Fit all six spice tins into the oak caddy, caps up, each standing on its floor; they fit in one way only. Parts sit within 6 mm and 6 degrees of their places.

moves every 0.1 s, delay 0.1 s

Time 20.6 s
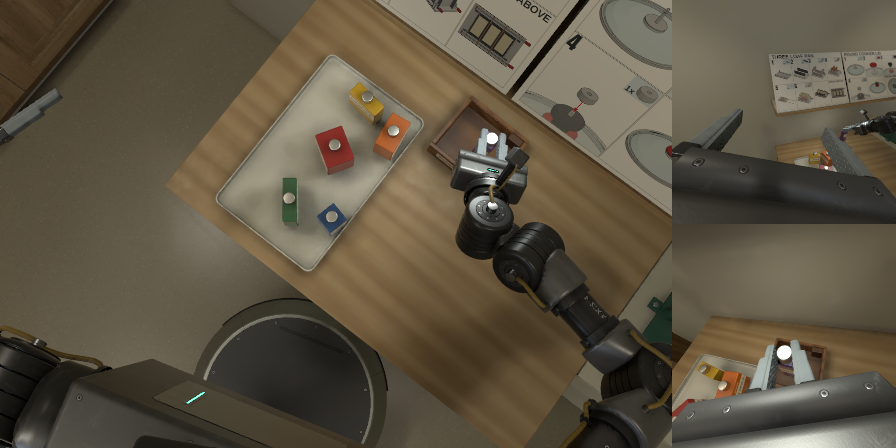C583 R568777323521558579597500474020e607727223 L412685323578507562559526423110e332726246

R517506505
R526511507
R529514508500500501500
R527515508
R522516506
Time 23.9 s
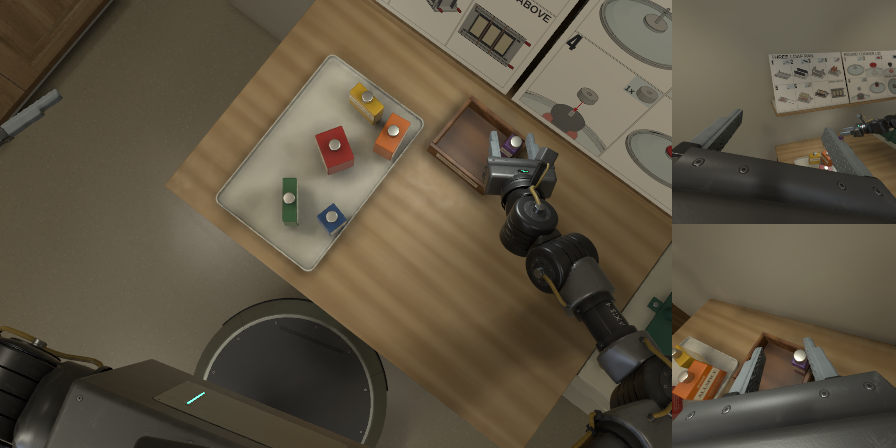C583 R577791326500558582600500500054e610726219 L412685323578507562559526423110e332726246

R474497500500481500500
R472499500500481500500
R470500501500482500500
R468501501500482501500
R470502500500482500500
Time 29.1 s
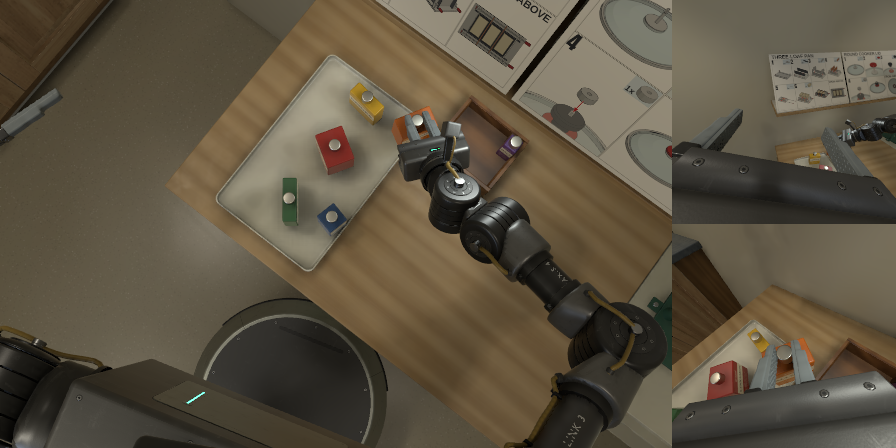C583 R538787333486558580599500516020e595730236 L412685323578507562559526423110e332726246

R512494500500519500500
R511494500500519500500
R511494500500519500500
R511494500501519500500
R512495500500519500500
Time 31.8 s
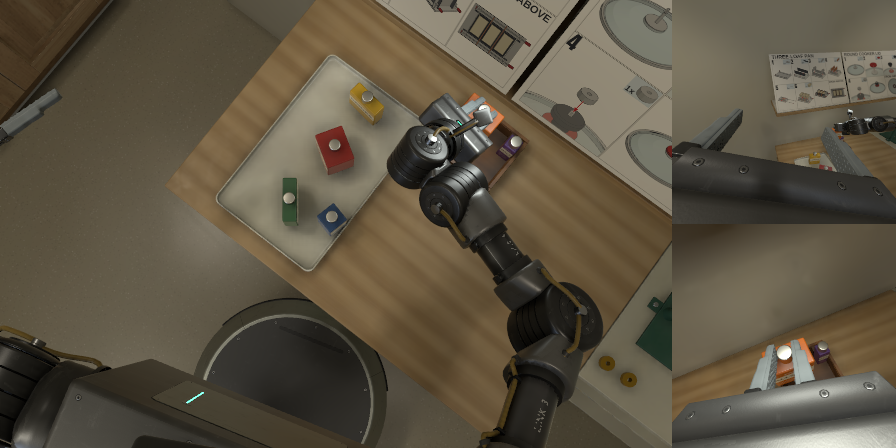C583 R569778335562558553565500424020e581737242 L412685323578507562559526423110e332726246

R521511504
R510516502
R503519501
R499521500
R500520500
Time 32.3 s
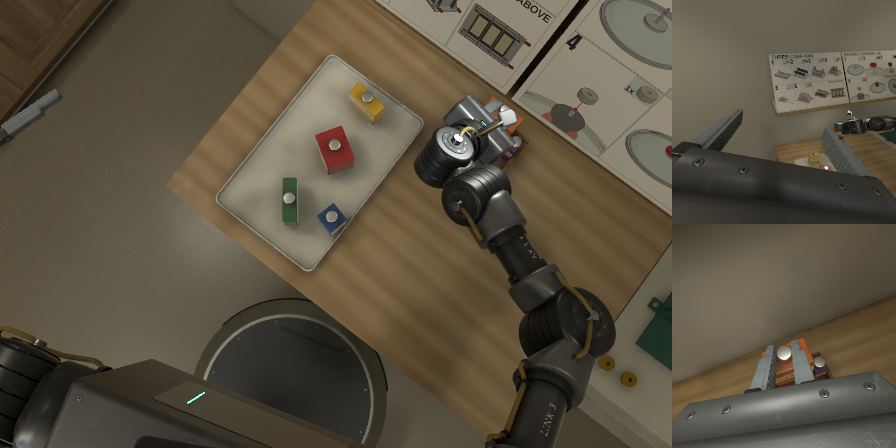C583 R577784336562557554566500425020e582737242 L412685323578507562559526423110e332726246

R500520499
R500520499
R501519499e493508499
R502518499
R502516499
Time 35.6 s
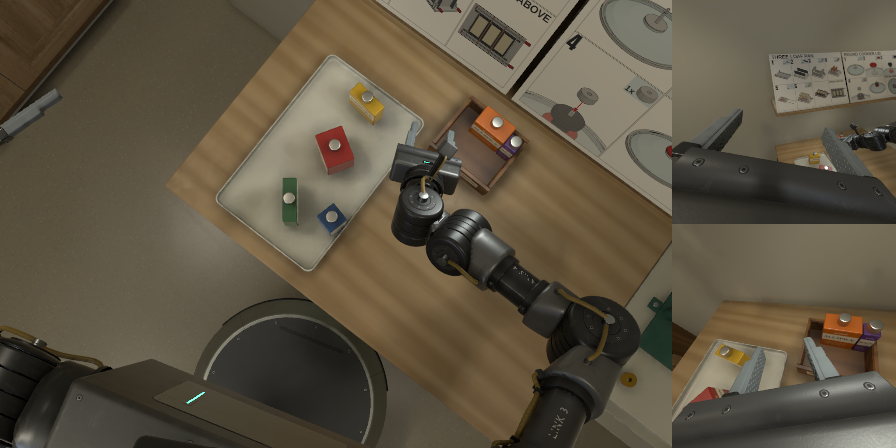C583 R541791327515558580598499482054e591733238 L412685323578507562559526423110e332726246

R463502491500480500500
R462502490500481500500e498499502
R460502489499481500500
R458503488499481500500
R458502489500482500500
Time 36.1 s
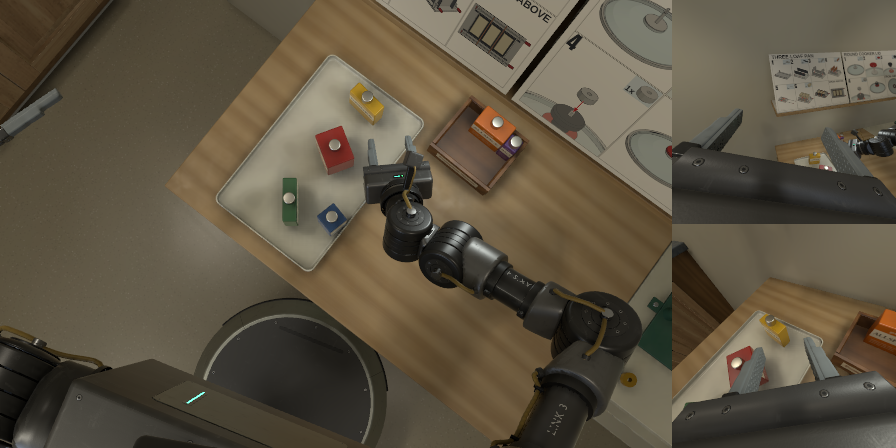C583 R521792322487559580599499517054e589731240 L412685323578507562559526423110e332726246

R460502488500484501500
R468501490500489501500
R478501493500495500500
R488501496500498500500
hold
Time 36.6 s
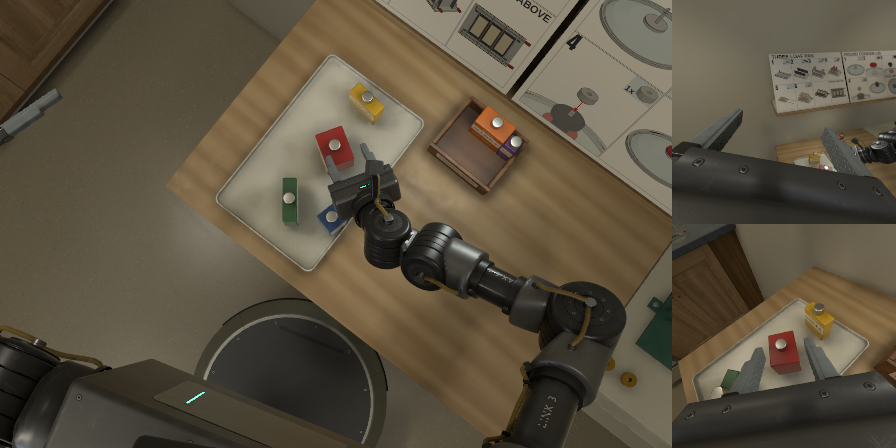C583 R505793318471559576594500535054e585732243 L412685323578507562559526423110e332726246

hold
hold
hold
hold
R497507507
R495515513
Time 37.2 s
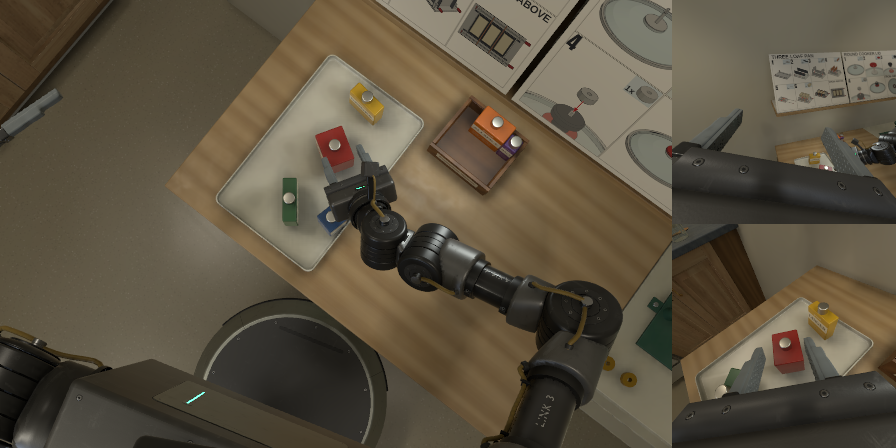C583 R504794318471559576593500536054e584733243 L412685323578507562559526423110e332726246

R492521517
R493523518
R494520514
R497514508
R499506503
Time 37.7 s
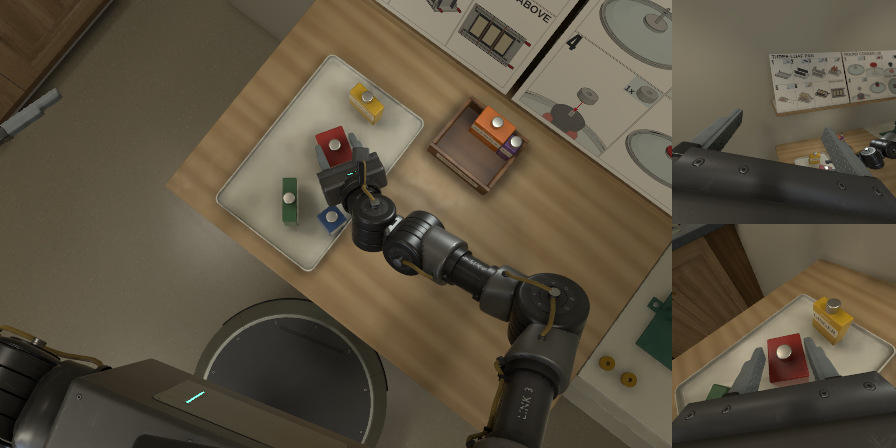C583 R501803326471559576593500536054e576737246 L412686323578507562559526423110e332726246

R500502501
R500500500
R500500500500500500460
R500500500500500500460
R500500500500500500460
R500500500500500500460
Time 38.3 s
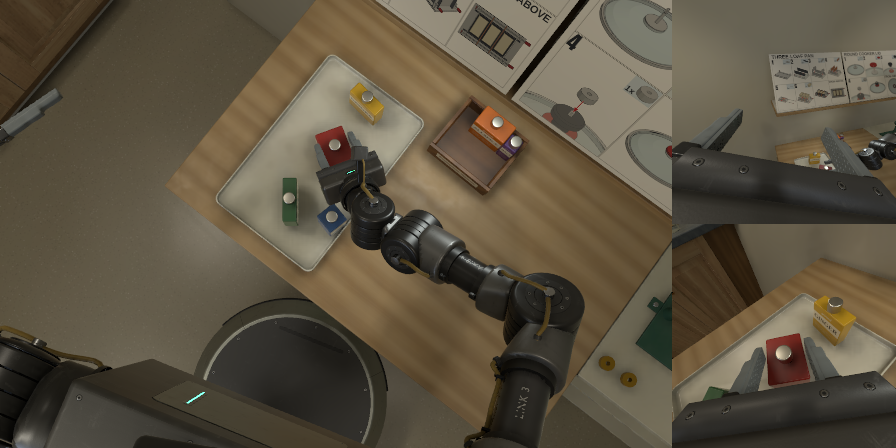C583 R500804326471559576593500536052e574738246 L412685323578507562559526423110e332726246

R500500499500500500463
hold
hold
R501500500
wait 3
R500490500
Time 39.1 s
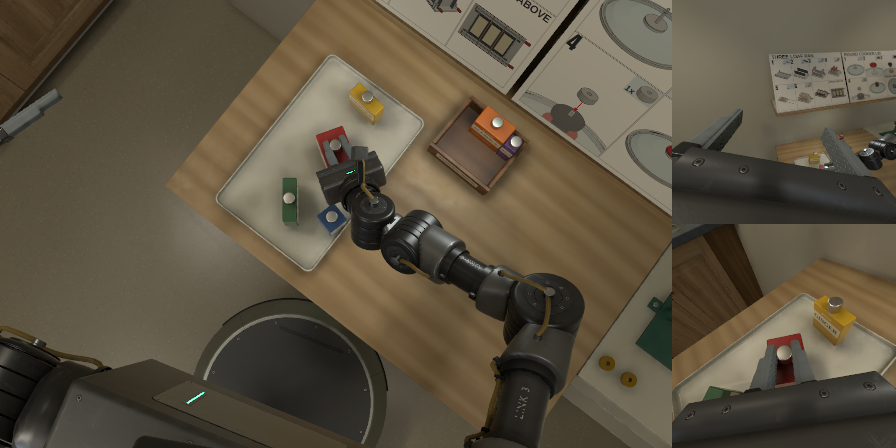C583 R501804326471559576593500536020e575738246 L412685323578507562559526423110e332726246

R501480500500501500500
R505472500500506500500
R510472498500511500500
R516475496500515500500
R522480496500518500500
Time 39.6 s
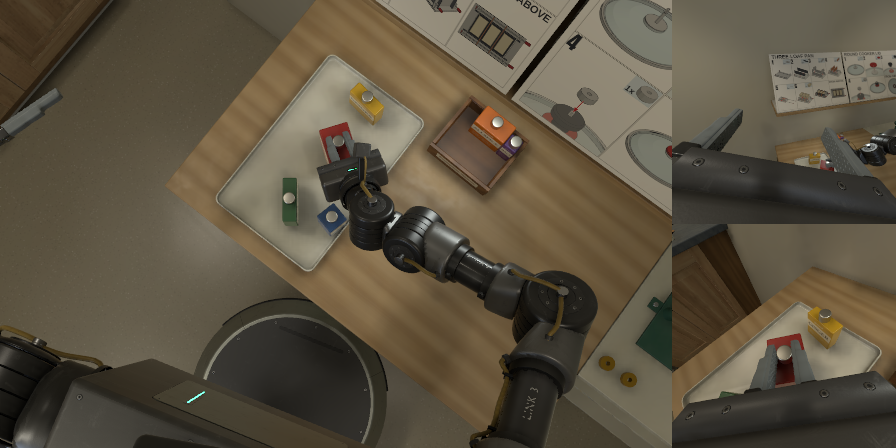C583 R504794326479559578597500526020e579734246 L412685323578507562559526423110e332726246

R526486495500519500500
R528489494500519500500
R527490495500519500500
R526490495500520500500
R525491495501520500500
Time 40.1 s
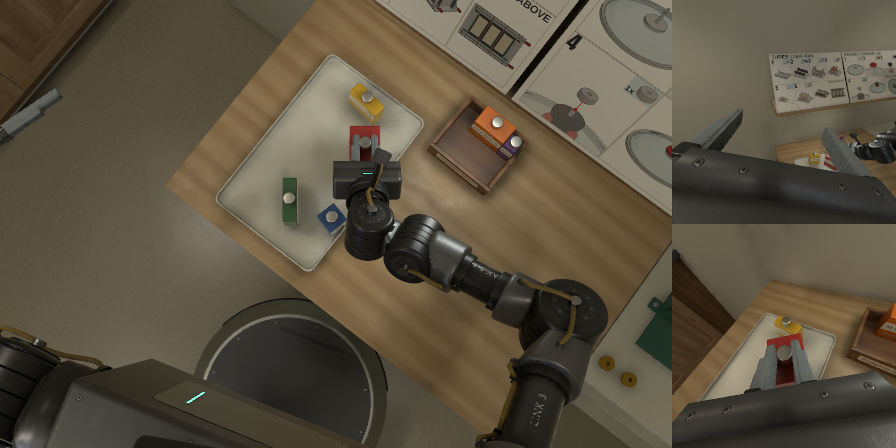C583 R517787323506559580600500493020e580737243 L412685323578507562559526423110e332726246

R525492495501519500500
R525491495500519500500
R526491494500520500500
R527491494500520500500
R529490494500519500500
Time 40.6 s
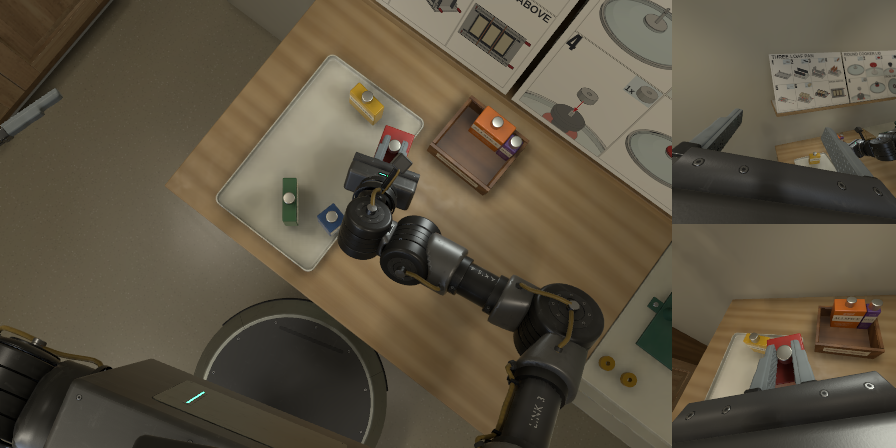C583 R530782320533559574591500459020e579738242 L412685323578507562559526423110e332726246

R529490494500517500500
R528490494500515499500
R523492495500511499500
R518494496501506500500
R510496498
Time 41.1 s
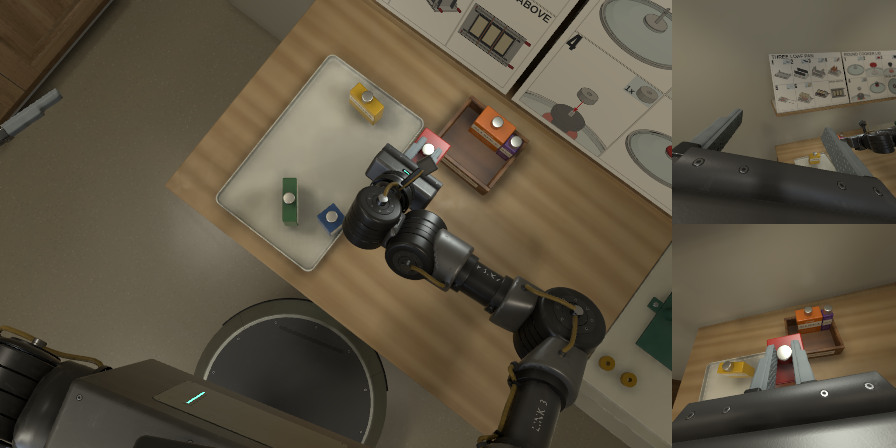C583 R544778317551559563578500437020e581739240 L412685323578507562559526423110e332726246

R504498499500501500500
hold
hold
hold
hold
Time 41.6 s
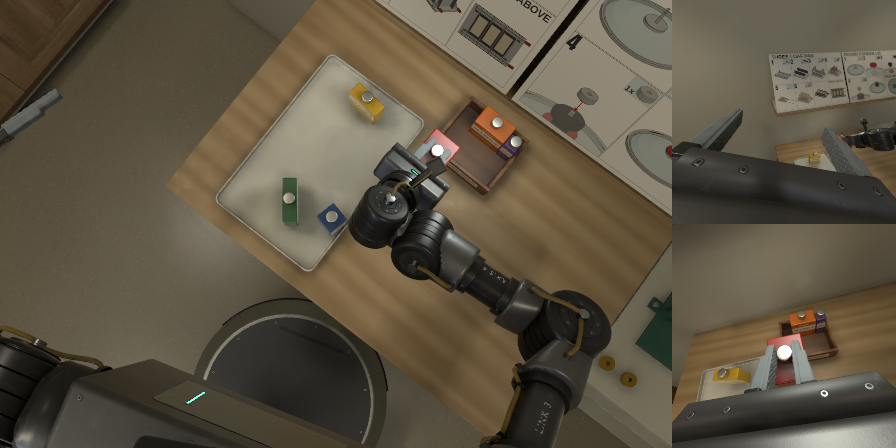C583 R545777317551559562577500436020e582739240 L412685323578507562559526423110e332726246

hold
R511499501
R524499502
R538500503
R546501503
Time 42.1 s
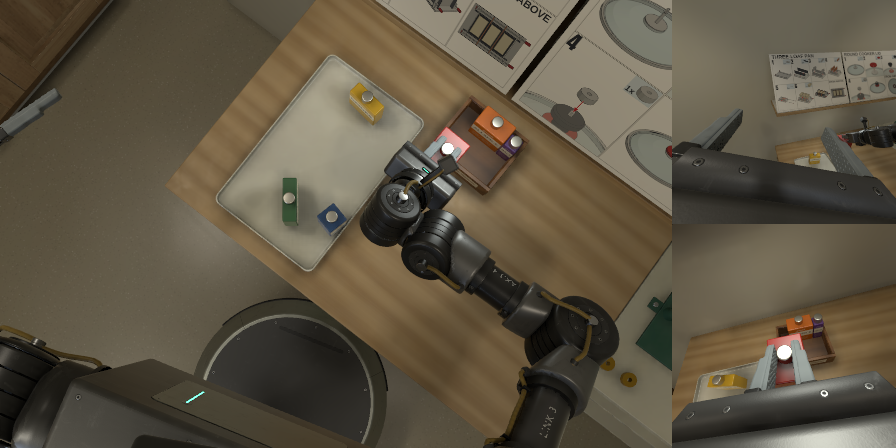C583 R552777318551559562577500436020e585739238 L412685323578507562559526423110e332726246

R548502504
R543504504
R534508503
R524511502
R512515500
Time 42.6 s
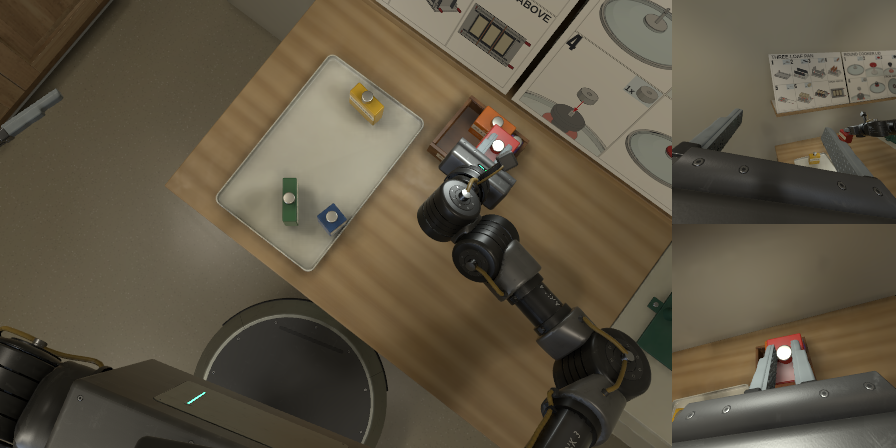C583 R573780320551559562577500436020e595739227 L412685323578507562559526423110e332726246

R504519500
R501521501
R501520502e496503502
R501519501e495505501
R500520500
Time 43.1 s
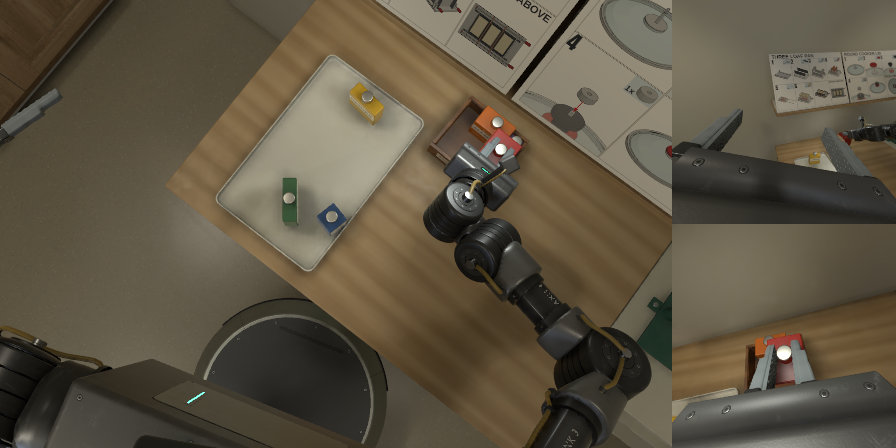C583 R575791321551559562577500436020e594740227 L412685323578507562559526423110e332726246

R500519499
R501518499
R501516499
R500514499
R500510499
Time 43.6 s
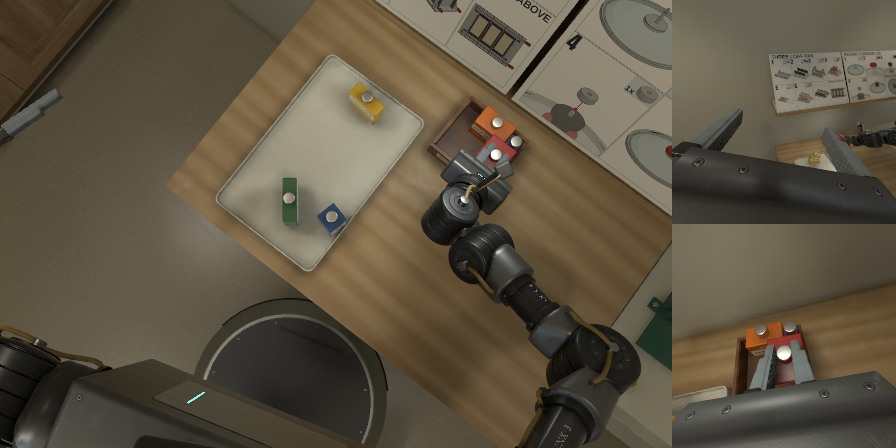C583 R576800320551559563577500437020e592741228 L412685323578507562559526423110e332726246

R500507500
hold
R500501499
hold
hold
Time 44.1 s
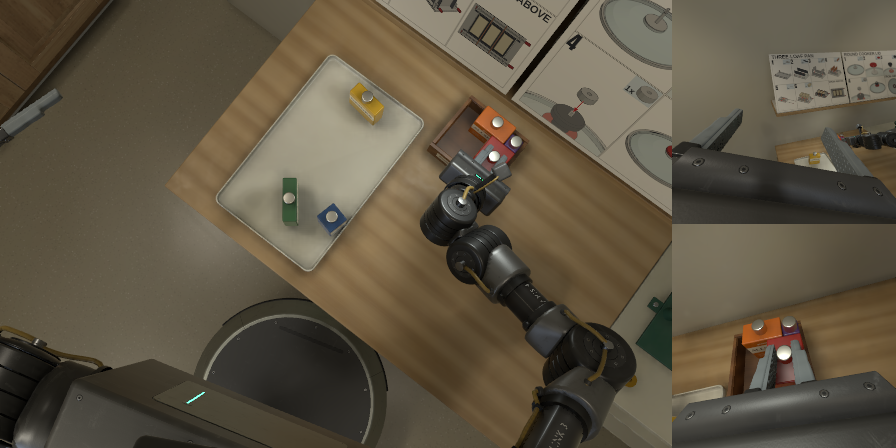C583 R575802320551559563577500436020e591742229 L412685323578507562559526423110e332726246

R501500500500500500510
R501500500500500500508
hold
hold
hold
hold
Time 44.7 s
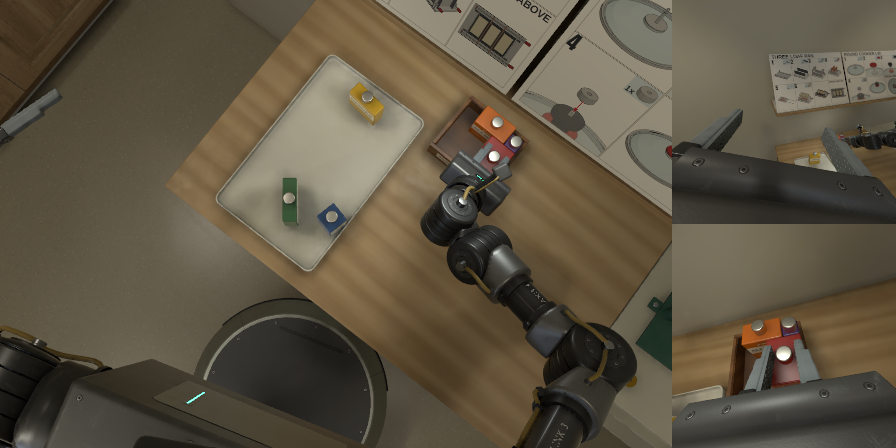C583 R576802320551559563577500436028e591742229 L412685323578507562559526423110e332726246

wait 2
R498490498
R495479495500499500500
R484472490500495500500
R471473484500492500525
R459482479500490500500
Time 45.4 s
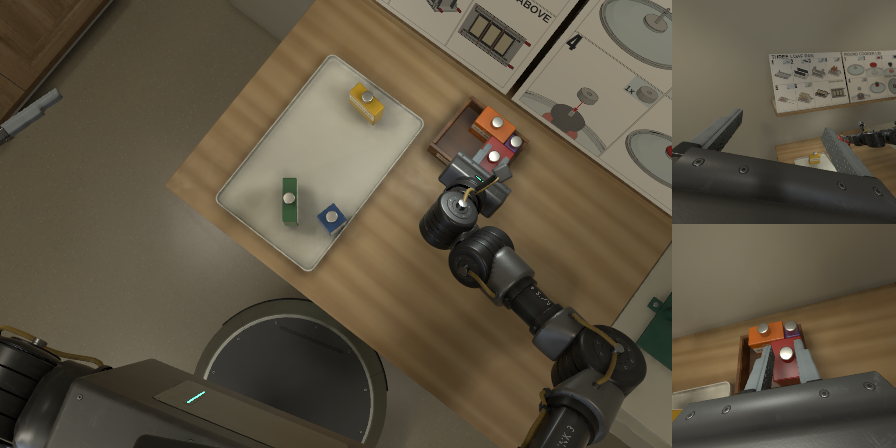C583 R573795318549559564579500439028e595739228 L412685323578507562559526423110e332726246

R450491476500489500500
R445499476499488500500
R444502476499488500500
R445503475499487500500
R445503474499487500500
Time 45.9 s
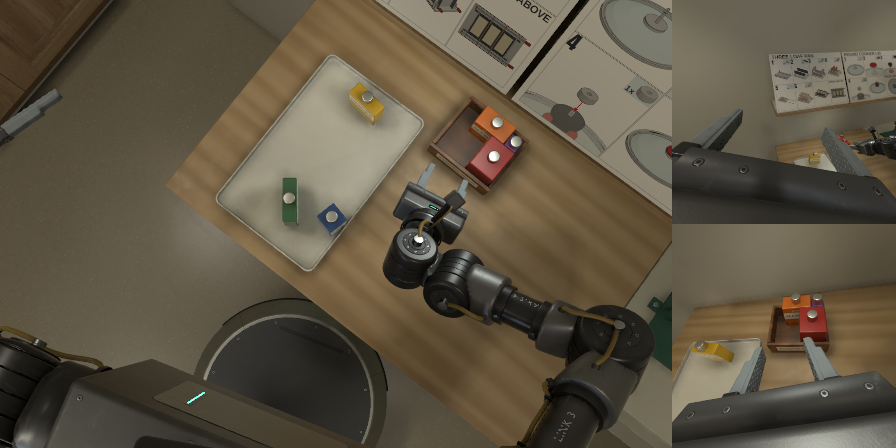C583 R545790305534559573591500458053e592728240 L412685323578507562559526423110e332726246

R445504474499487501500
R445504474499487501500
R446503474500487500500e459489531
R447503474500489500500e458497525
R450503477499491500500e464509513
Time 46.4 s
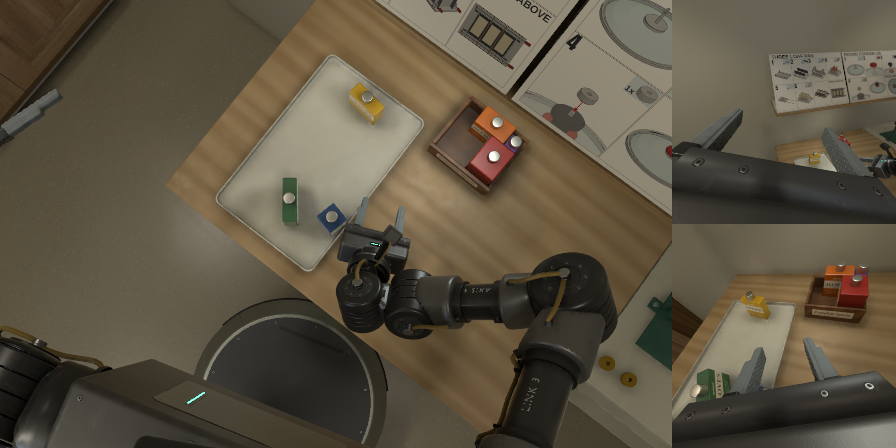C583 R520792293518560578597500478053e578723254 L412685323578507562559526423110e332726246

R456503479499493500500e472516504
R468502483499495500500
R479501489
R489501494
hold
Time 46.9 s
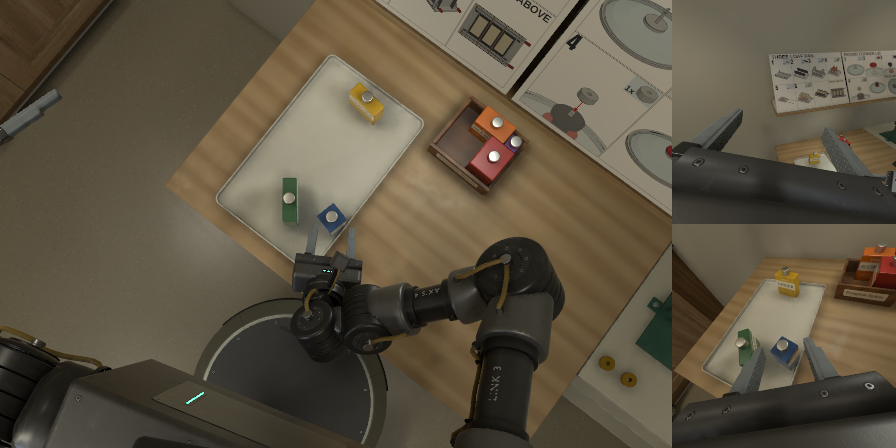C583 R499793283509560579599500489053e563729257 L412685323578507562559526423110e332726246

hold
hold
hold
R501507507
R502515514
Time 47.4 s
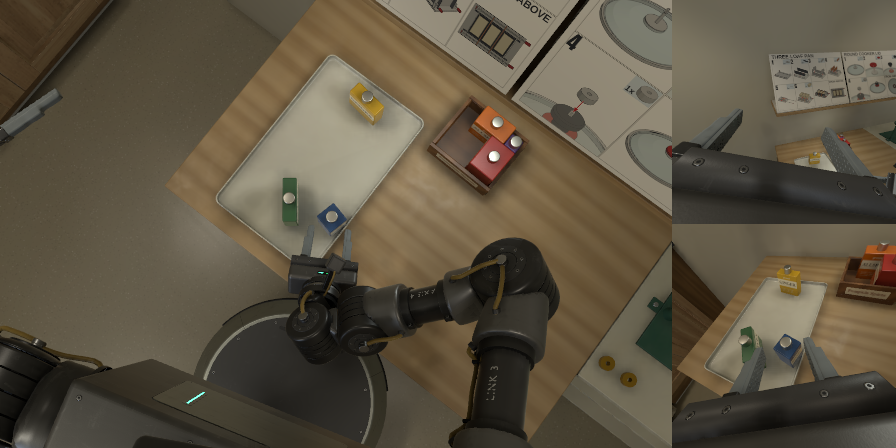C583 R499794284509560579599500489053e563729257 L412685323578507562559526423110e332726246

R502522518
R502523519
R501519515
R501513509
R501507504
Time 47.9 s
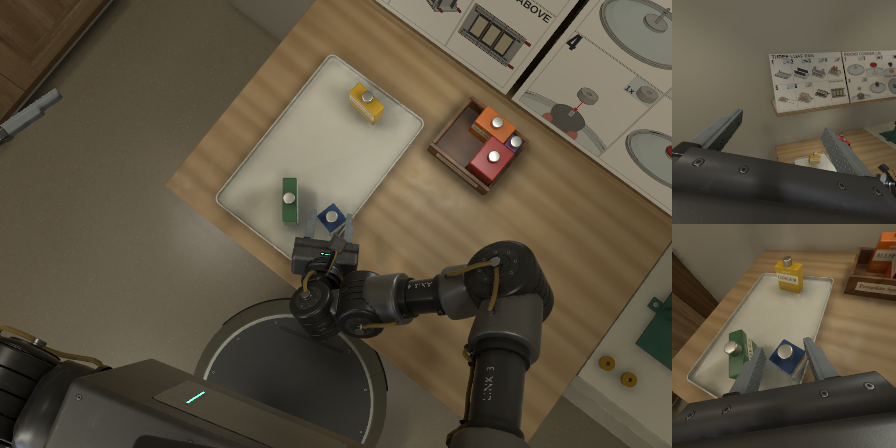C583 R500803292509560579599500489053e561731257 L412685323578507562559526423110e332726246

hold
hold
R500500499500501500460
R500500499500501500460
R500500500500500500460
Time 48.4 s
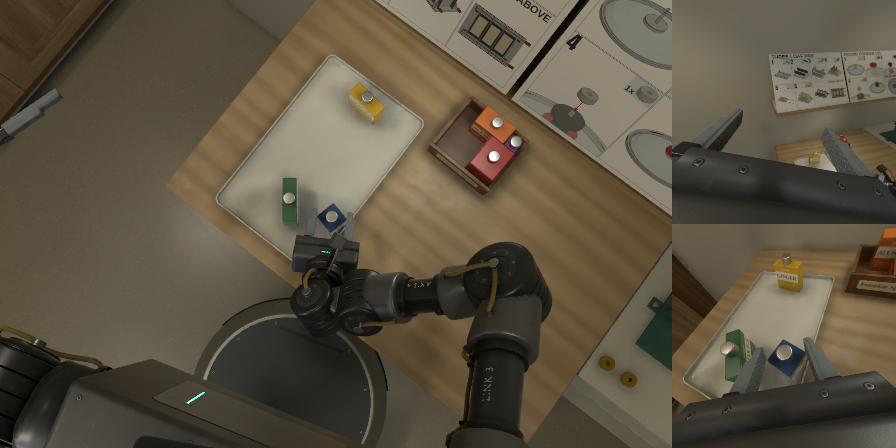C583 R500805292510560579599500488049e561732256 L412685323578507562559526423110e332726246

R500499500500500500460
R501500500500500500465
hold
R500500500
R500500500
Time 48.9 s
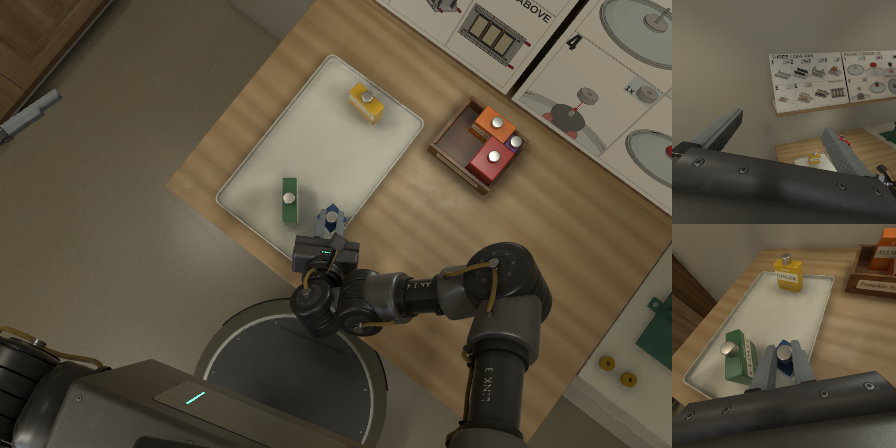C583 R500805293510560579599500488020e561732256 L412685323578507562559526423110e332726246

hold
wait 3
R500489500
R502478501
R511468506501498500500
R522466511501496500500
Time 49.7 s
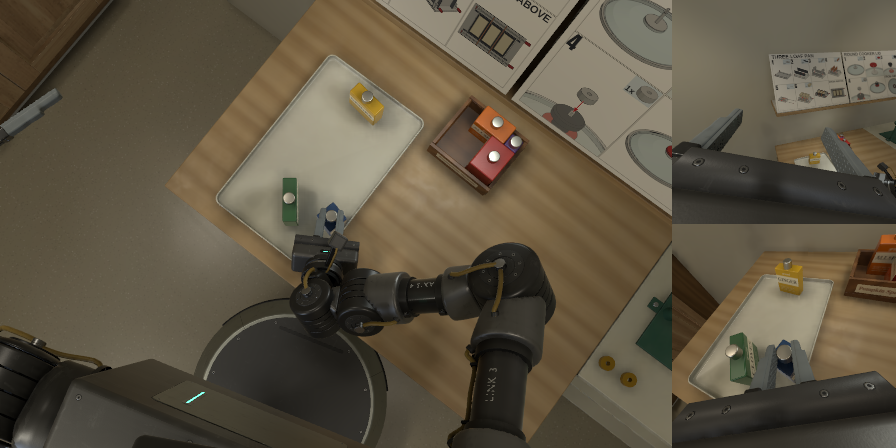C583 R500799293509561579599500488020e566730256 L412685323578507562559526423110e332726246

R535469519500495501500
R545478524500495500500
R549483526501494500500e548470486
R548484526500493500500e546471482
R549484526500494500500e543472479
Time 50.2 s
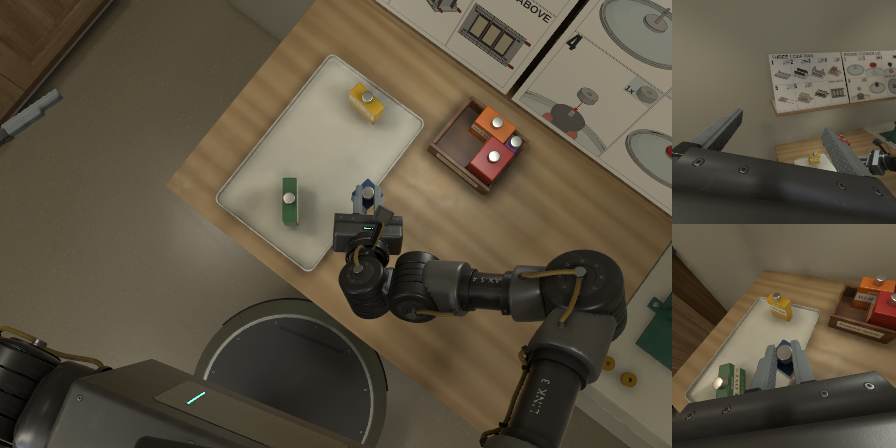C583 R521786304502560580600500498020e590716249 L412685323578507562559526423110e332726246

R549482527500494500500e537467481
R545485523500495500500e530472482
R540487521500496500500
R530491515
R520493511500499500500
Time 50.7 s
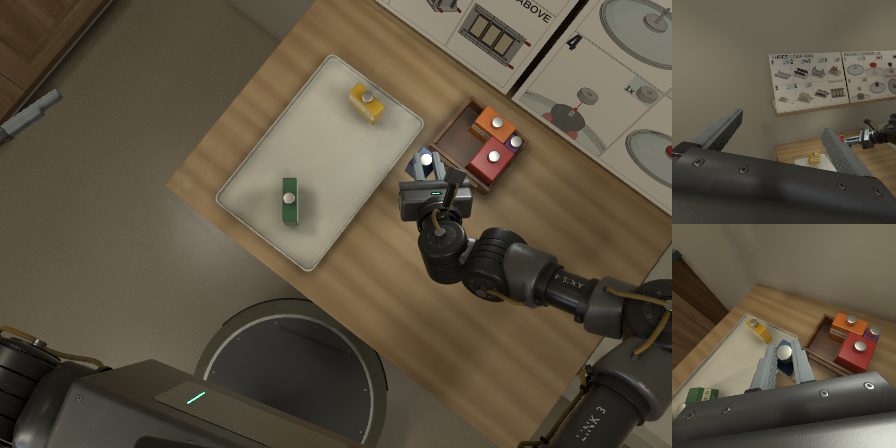C583 R543779316495560580600500507020e605703241 L412685323578507562559526423110e332726246

R510496505
hold
hold
hold
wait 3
R508500505
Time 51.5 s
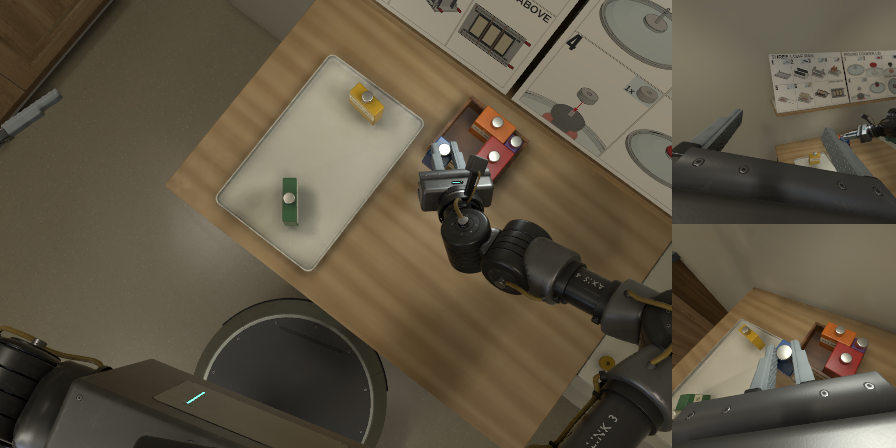C583 R547777318494560580600500507020e606701240 L412685323578507562559526423110e332726246

R516500511
R525500517
R530501521
R530502521
R527504519
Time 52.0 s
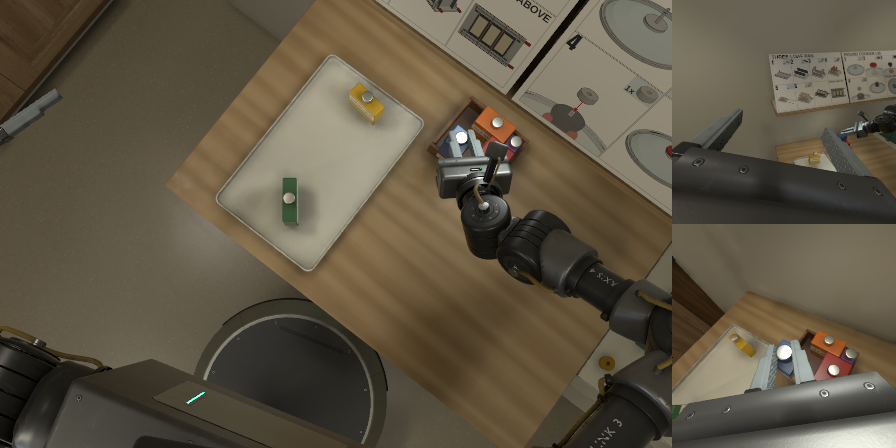C583 R558778325494560580600500508020e608700238 L412685323578507562559526423110e332726246

R521507514e500500500
R514510509e497503503
R507515505
R503519502
R502521500
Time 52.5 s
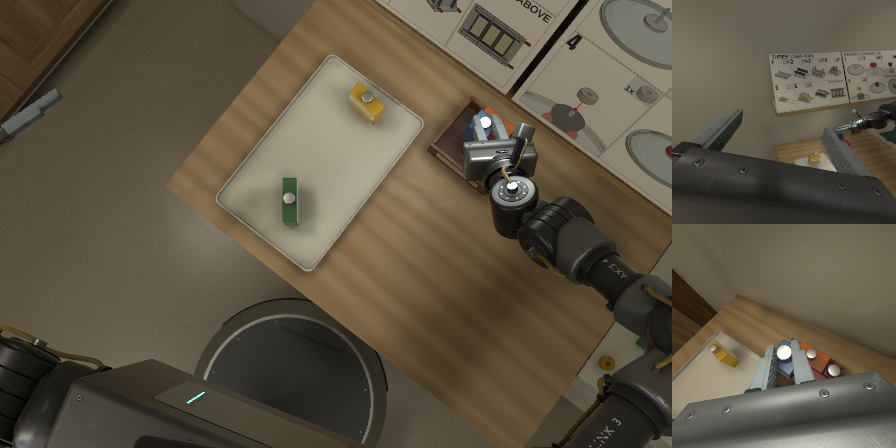C583 R566783331494560579600500508020e606703239 L412685323578507562559526423110e332726246

R504520500
R503520499
R501520499
R501519499
R501519500
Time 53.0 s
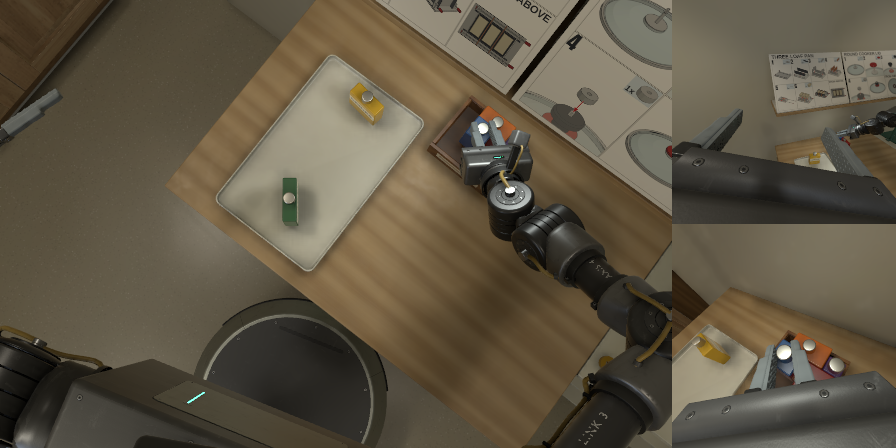C583 R567794331494560580600500508020e603711239 L412685323578507562559526423110e332726246

R500517500
R500513500
R501510499
R501507499
R500503500
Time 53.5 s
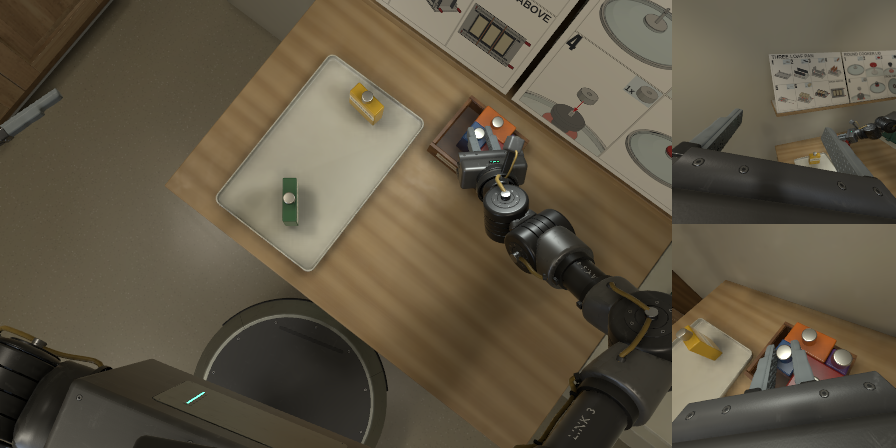C583 R567802331494560580600500508020e601716239 L412685323578507562559526423110e332726246

hold
hold
R500500500500500500510
R500500500500500500509
hold
hold
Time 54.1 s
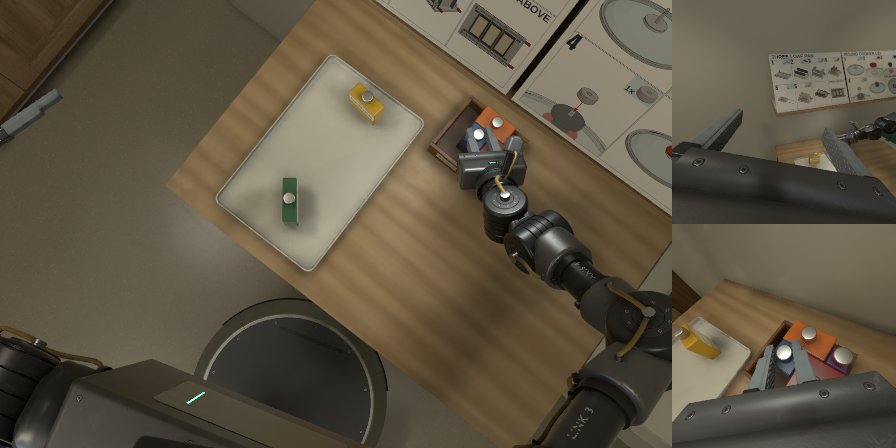C583 R567802331494560580600500507029e601716239 L412685323578507562559526423110e332726246

hold
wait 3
R500491498
R498481495500499500500
R490473490500496500500e512478497
R478473484500492500525e512481495
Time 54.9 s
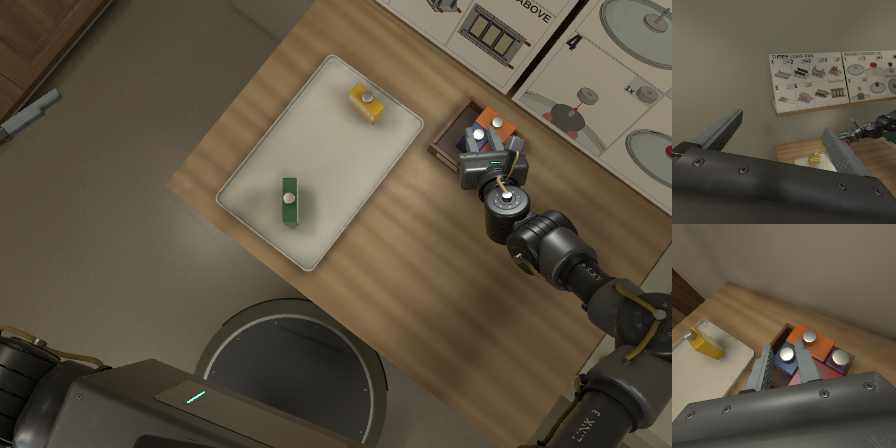C583 R566796329492560579600500510029e604711238 L412685323578507562559526423110e332726246

R464480481500490500500e507490496
R453490478500489500500
R448497478500489501500
R448501478500489501500
R448503478501488500500
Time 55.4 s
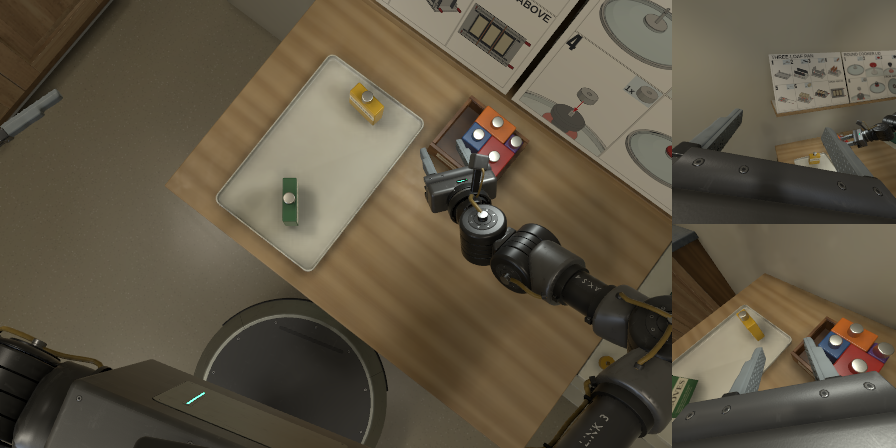C583 R543790318477560577596500528054e604710238 L412685323578507562559526423110e332726246

R446503477501486500500e490516504
R448502477500486500500e489517504
R447502477500487501500e486515507
R447502478500487501500
R447503478500487501500
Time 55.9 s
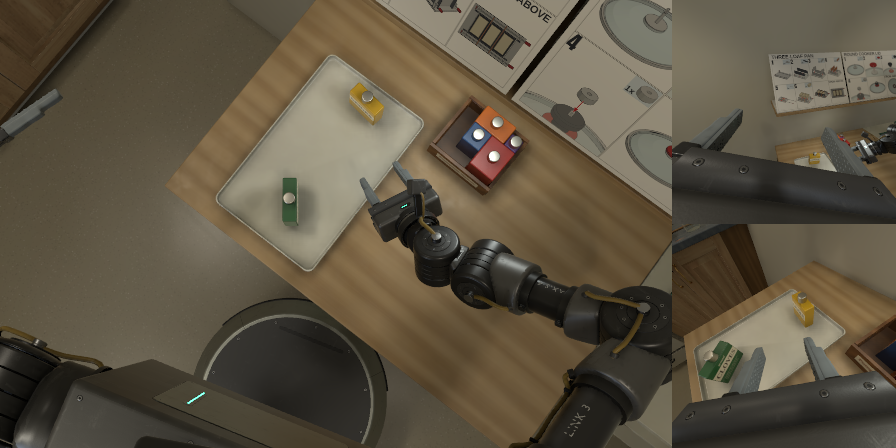C583 R515791306460559570587500550054e597717242 L412685323578507562559526423110e332726246

R448503478500488500500
R450502477501490500500
R454501479501492500500
R461502482500493500500e478510511
R470501487e482506510
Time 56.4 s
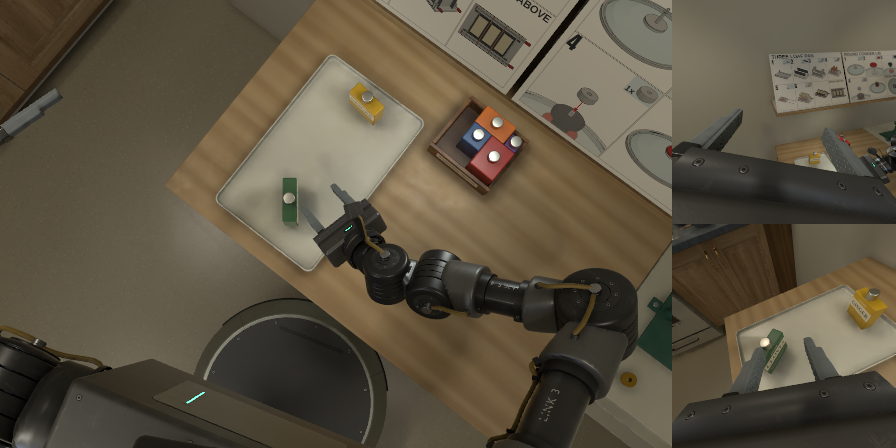C583 R490793296449559562577500564054e586724248 L412685323578507562559526423110e332726246

R480501491e487506506
R490501495e493504502
Re498501500
hold
hold
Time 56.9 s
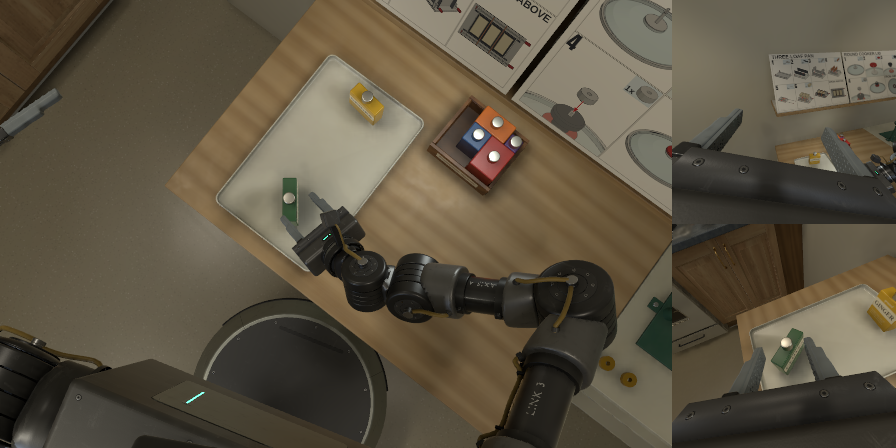C583 R485793293448559561576500565054e582726250 L412685323578507562559526423110e332725246

hold
hold
R496507505
R492515510
R488521514
R488523515
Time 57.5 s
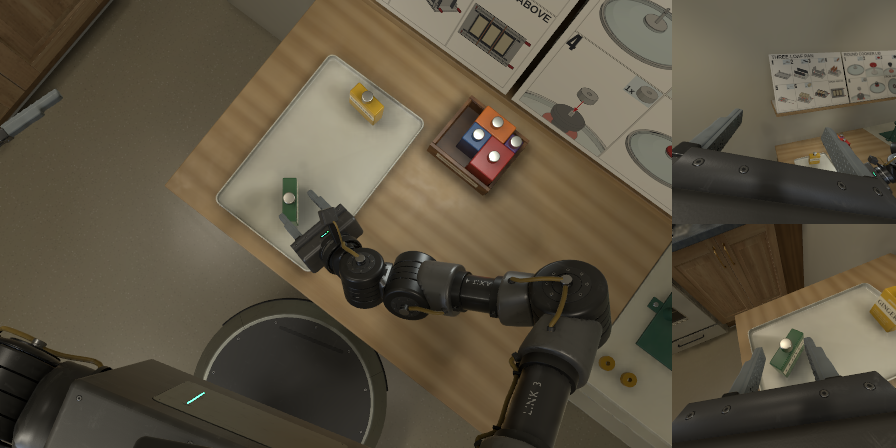C583 R483797296448559561576500565054e578729250 L412685323578507562559526423110e332726246

R490519512
R494514507500501500500
R498506503
hold
hold
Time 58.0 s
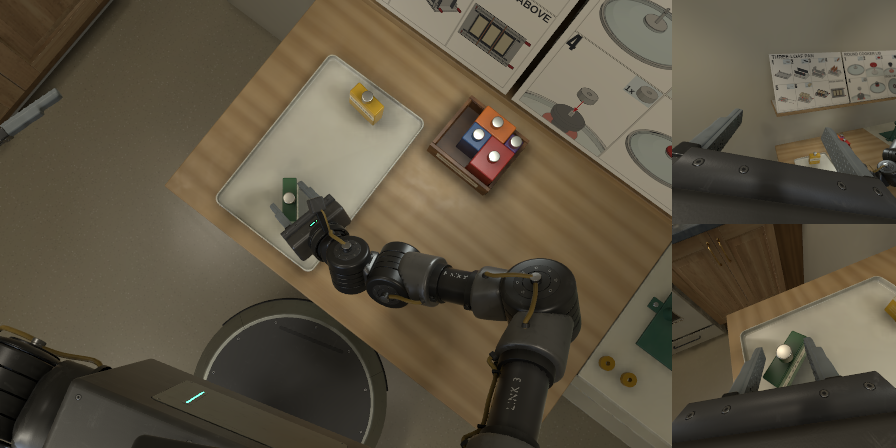C583 R479805301448559562577500564054e573733251 L412685323578507562559526423110e332726246

R500500500500500500460
R500500500500500500460
R500500500500500500460
R500500500500500500460
R500500500500500500467
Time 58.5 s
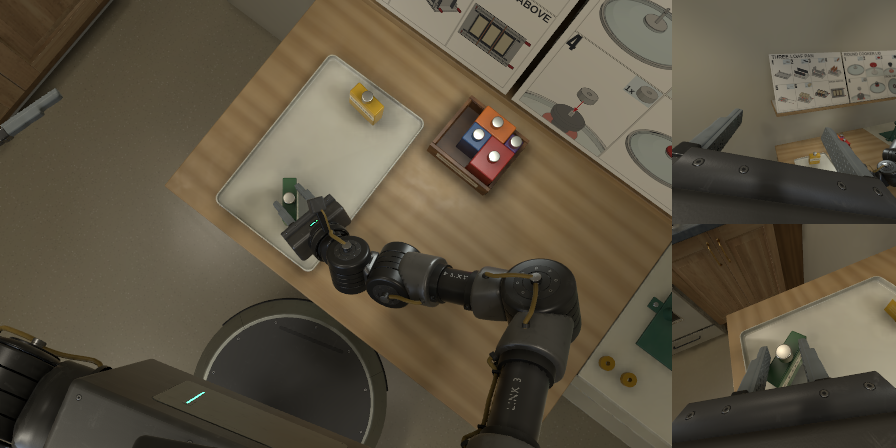C583 R479804301448559562577500564033e573733251 L412685323578507562559526423110e332726246

hold
hold
hold
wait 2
R500490500
R502479500
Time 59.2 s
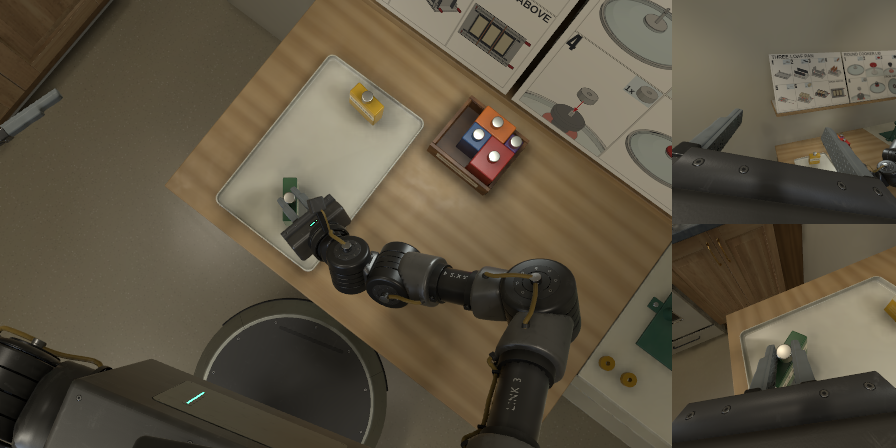C583 R479803301448559562577500564020e573732251 L412685323578507562559526423110e332726246

R511469504500505500500e513481506
R522466510500510500500e517480503
R535471516500514500500e522482498
R545479520500516501500e524485493
R549485521501518501500
